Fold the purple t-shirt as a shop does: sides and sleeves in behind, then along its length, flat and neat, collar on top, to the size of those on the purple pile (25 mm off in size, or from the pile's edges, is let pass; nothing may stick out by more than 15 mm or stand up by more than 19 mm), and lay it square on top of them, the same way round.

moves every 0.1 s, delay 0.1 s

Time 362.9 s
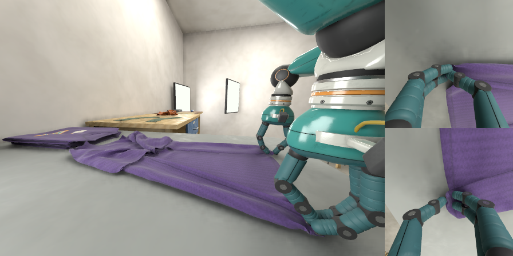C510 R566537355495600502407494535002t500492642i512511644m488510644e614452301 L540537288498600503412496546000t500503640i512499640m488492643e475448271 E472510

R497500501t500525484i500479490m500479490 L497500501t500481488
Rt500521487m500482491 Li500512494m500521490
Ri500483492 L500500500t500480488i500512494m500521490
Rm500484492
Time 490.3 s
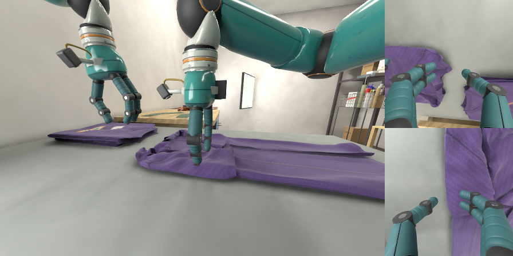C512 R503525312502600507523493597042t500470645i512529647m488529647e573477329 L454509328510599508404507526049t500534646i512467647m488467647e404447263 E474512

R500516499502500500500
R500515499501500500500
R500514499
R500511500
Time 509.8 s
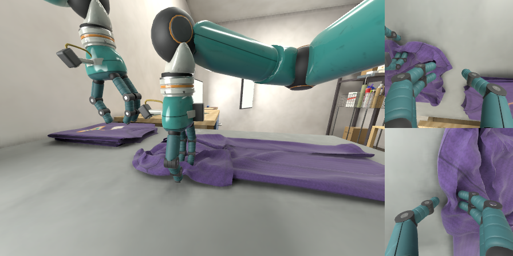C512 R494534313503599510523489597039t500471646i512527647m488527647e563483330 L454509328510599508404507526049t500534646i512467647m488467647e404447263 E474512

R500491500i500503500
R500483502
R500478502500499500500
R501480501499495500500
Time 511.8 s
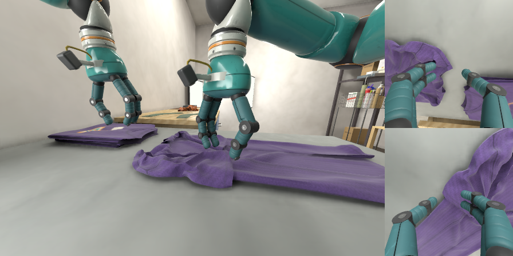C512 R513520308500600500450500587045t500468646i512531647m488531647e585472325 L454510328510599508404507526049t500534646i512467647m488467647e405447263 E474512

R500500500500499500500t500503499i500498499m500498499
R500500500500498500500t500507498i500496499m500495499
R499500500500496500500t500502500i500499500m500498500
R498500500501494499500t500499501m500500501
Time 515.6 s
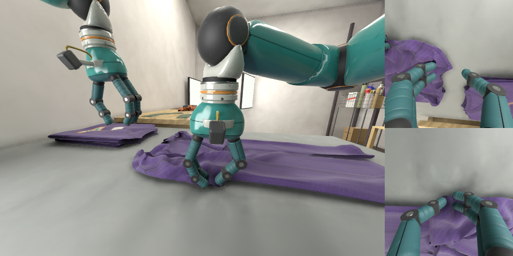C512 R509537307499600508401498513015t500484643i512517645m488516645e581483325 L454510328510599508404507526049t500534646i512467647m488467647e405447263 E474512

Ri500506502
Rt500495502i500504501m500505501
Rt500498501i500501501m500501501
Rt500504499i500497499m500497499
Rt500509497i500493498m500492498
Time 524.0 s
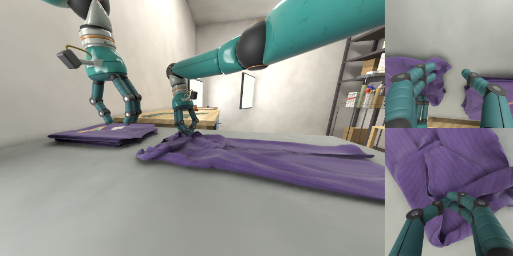C512 R497529367523594475426500433000t500495641i512505644m488506644e536472329 L454510328510599508404507526049t500534646i512467647m488467647e404447263 E474512

R500504500500499500500t500516491i500488494m500486493
Rt500501500i500501500m500499499
Rt500490504i500509503m500508502
Rt500488504i500511503m500509502
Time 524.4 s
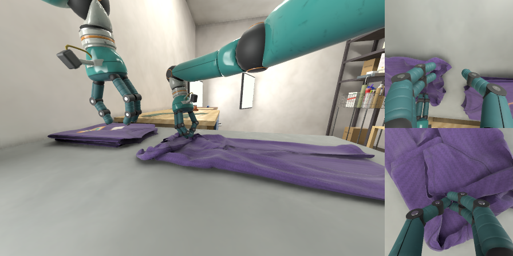C512 R497531368523594475427500432000t500495642i512505644m488507645e536473329 L454510328510599508404507526049t500534646i512467647m488467647e404447263 E474512

Rt500488504i500510503m500509502
Rt500495501i500504501m500504501
Rt500499500
Rt500499500i500502500m500502500
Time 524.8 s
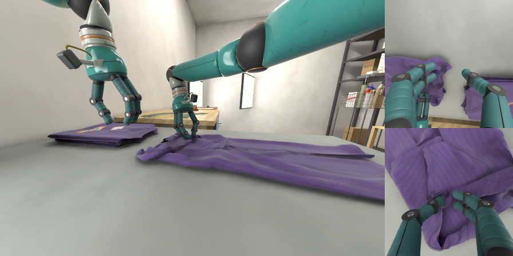C512 R497531368523594475427500432017t500483646i512516647m488516647e536473329 L454510328510599508404507526049t500534646i512467647m488467647e404447263 E474512

hold
R500499500t500496500i500504500m500504500
hold
Rm500502500
hold
Rt500497500i500503500m500503500
hold
Rt500498500m500502500
R500499500
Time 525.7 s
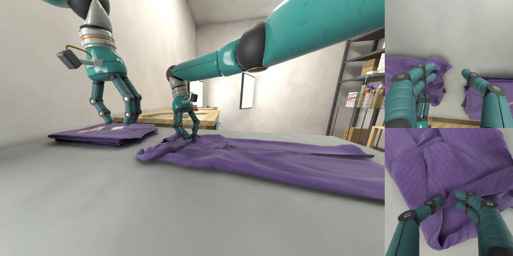C512 R497530368523594475427500432028t500477646i512522647m488522647e536472329 L454510328510599508404507526049t500534646i512467647m488467647e404447263 E474512

Rt500498500i500503500m500502500
hold
Rt500498500m500502500
hold
Rt500497500i500502500m500503500
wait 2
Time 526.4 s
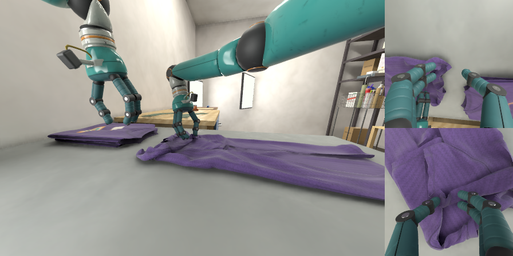C512 R497530368523594475427500432035t500474646i512525647m488525647e536472329 L454510328510599508404507526049t500534646i512467647m488467647e404447263 E474512

hold
Rt500497500i500503500m500503500
R500499500
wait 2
Rt500497500i500504500m500503500
R500498500t500496500m500504500
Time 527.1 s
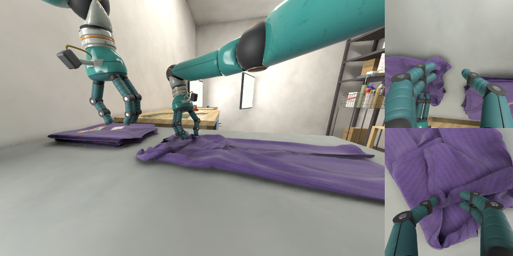C512 R497530368523594475427500432042t500470646i512529647m488529647e536472329 L454510328510599508404507526049t500534646i512467647m488467647e404447263 E474512

R499496501
R499492502
R498488503
R498484504
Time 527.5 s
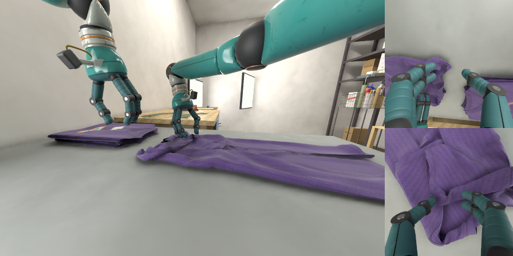C512 R496526368523594475427500432049t500466646i512532647m488532647e534471329 L454510328510599508404507526049t500534646i512467647m488467647e404447263 E474512

R497483504500501500500
R497486505501504500500
R496490506503507501500
R496493507505511501500
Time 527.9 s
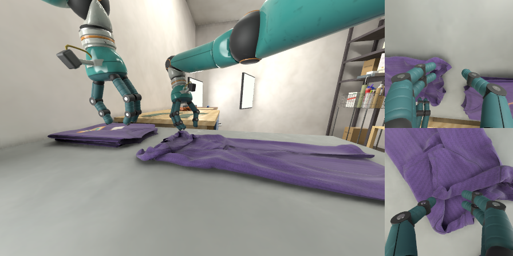C512 R495521370522594475424500435049t500466646i512532647m488533647e531468328 L454510328510599508404507526049t500534646i512467647m488467647e405447263 E474512

R497494507506514502500
R497495507506515502500
R497495507506515502500
R496496507506515502500
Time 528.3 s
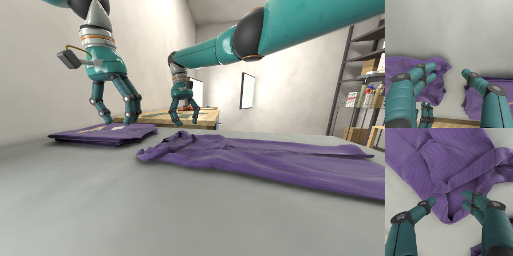C512 R493519373515597479413503452049t500466646i512532647m488533647e533466329 L454510328510599508404507526049t500534646i512467647m488467647e404447263 E474512

R497496507506516502500e509494502
R497496506506516502500
R496496506506515502500
R496497506506515502500
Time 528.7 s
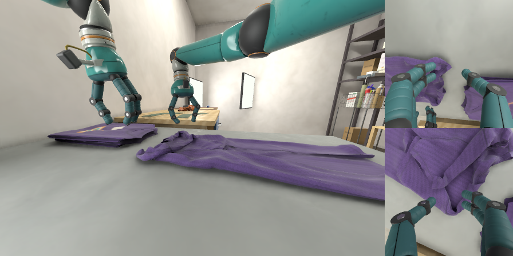C512 R492517376507599486403504476049t500466646i512532647m488533647e538464329 L454510328510599508404507526049t500534646i512467647m488467647e404447263 E474512

R496497506506515502500
R497497506506515502500
R497498505506515502500
R497499505506516502500
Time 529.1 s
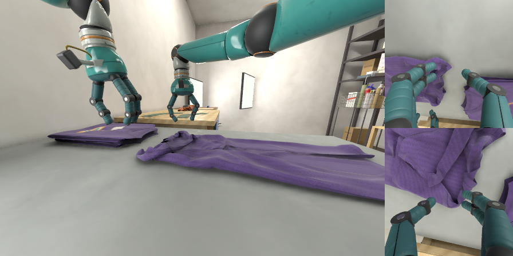C512 R490516379503600493400503496049t500466646i512532647m488533647e540464330 L454510328510599508404507526049t500534646i512467647m488467647e404447263 E474512

R497499505506516502500
R497499505506515501500
R496499505506515502500
R497499505505514502500e506496500
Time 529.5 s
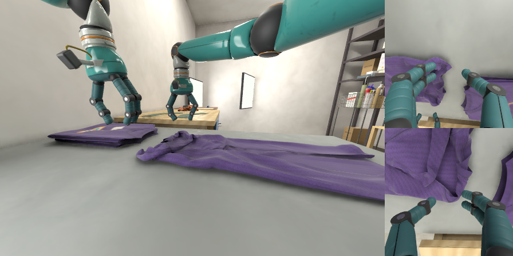C512 R488515381500600503402499522049t500466646i512532647m488533647e544464330 L454510328510599508404507526049t500534646i512467647m488467647e404447263 E474512

R498499504505513502500
R498499503505512501500
R498500503504510501500
R498500502503508501500
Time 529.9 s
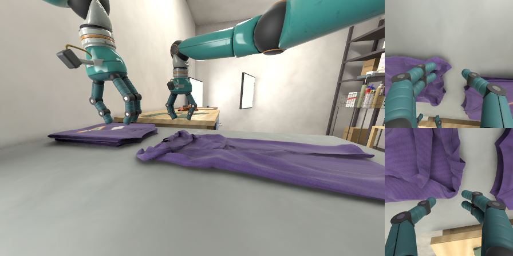C512 R487515383499600510408495539049t500466646i512532647m488533647e546462331 L454510328510599508404507526049t500534646i512467647m488467647e404447263 E474512

R499500502502506501500
R499500501502504500500
R499500500501503500500
hold
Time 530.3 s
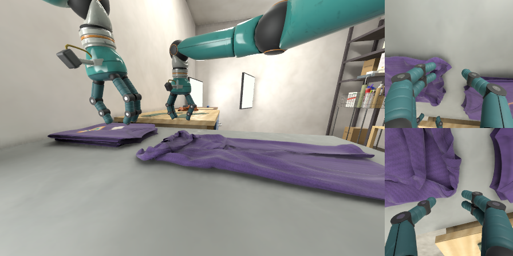C512 R487515384499599513411493545049t500466646i512532647m488533647e547462331 L454510328510599508404507526049t500534646i512467647m488467647e404447263 E474512

R500500500
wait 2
L501500500t500499500i500501500m500501500
R499501501 L502500501500498500500
R498502502501501499500 L504500501500496500500
R497503503 L506500502499495500500
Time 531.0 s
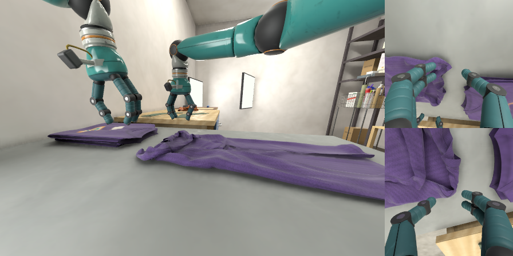C512 R487515384499599512411493546049t500466646i512532647m488533647e546463331 L455510328509599508403507524048t500533646i512468647m488468647e405447264 E474512

R497504504501501499500 L508501502499494500500
R496506504501502499500 L510503503499492500500
R495507504501503499500 L511504503499490500500
R495508505501503498500 L511505503499489500500
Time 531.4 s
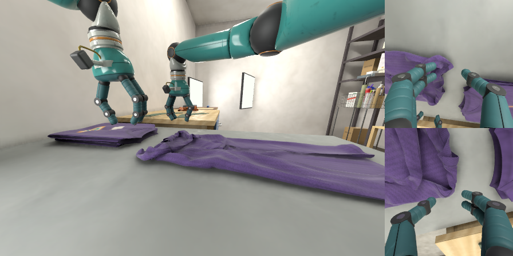C512 R485517386501599514412494548049t500466646i512532647m488533647e542464330 L458510329509599508401507514048t500533646i512468647m488468647e409447266 E474512

R495509505501503498500 L511507503498488499500
R496508505501503498500 L510508503498488499500
R496509504501502498500 L510510502499488499500
R496509503501502498500 L509511502499489500500
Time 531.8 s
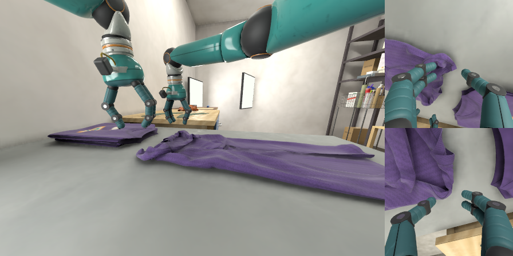C512 R484521388504599515415496552049t500466646i512532647m488533647e536466329 L463514330508599506400508496048t500533646i512468647m488468647e413448268 E474512

R497510503501503499500 L508512502498489500500
R498510503501503499500 L507512502498488499500
R499510502501503498500 L506513501499488499500
R498510501501503498500 L505514501499489500500
